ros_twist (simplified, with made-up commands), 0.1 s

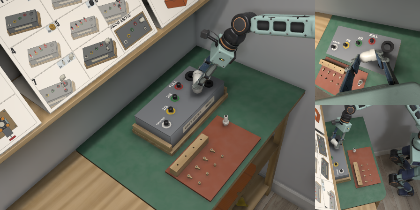R 680 151 964, 32 43 -85, 79 -61 -1, 53. Base. Camera -160 704 1871, 64 -28 -71, -49 -87 -10

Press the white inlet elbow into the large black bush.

twist: {linear: {x: 0.213, y: -0.097, z: 0.007}, angular: {x: -0.06, y: -0.02, z: -1.26}}
gripper: {position: 0.044}
cmd_vel: {linear: {x: 0.000, y: 0.000}, angular: {z: 0.00}}
